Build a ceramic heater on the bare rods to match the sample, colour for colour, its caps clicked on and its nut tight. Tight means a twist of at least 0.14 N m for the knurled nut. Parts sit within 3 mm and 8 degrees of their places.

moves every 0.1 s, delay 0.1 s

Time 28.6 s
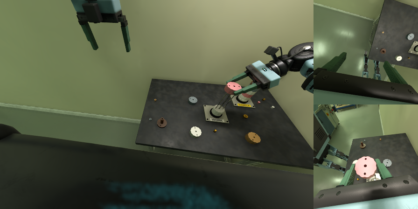C552 R581579336421561496495500600056e633546261 L460544347500600499599500486110e402502299

hold
R503501502
R507501504
R513501508
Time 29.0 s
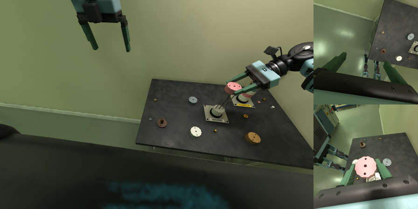C552 R583579337421561496495500600056e632546262 L460544347500600499599500486110e402502299

R517501510
R514503508
R509506505
R504507502
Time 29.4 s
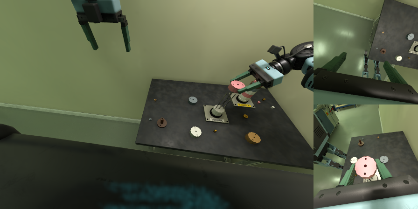C552 R588581340421561496495500600056e630547265 L460544347500600499599500486110e402502298

R502507501
R501507501
R501508500
R500508500
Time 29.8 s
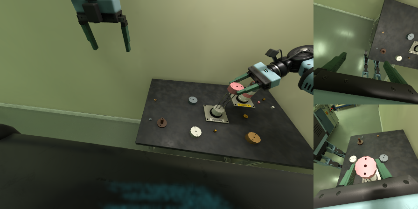C552 R589584341421561496495500600056e630548265 L460544347500600499599500486110e402502299

R500508500
R500507500
R500505500
R500503500
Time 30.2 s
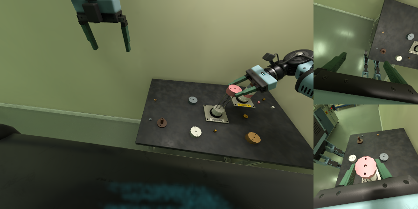C552 R589587341421561496495500600056e630549266 L460544347500600499599500486110e402502299

hold
hold
hold
R500503500
R500506500
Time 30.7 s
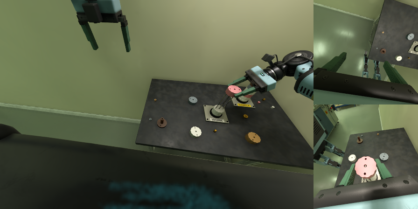C552 R589588341421561496495500600056e630550266 L460544347500600499599500486110e402502299

R500511500
R500515500
R500523500
R500529500
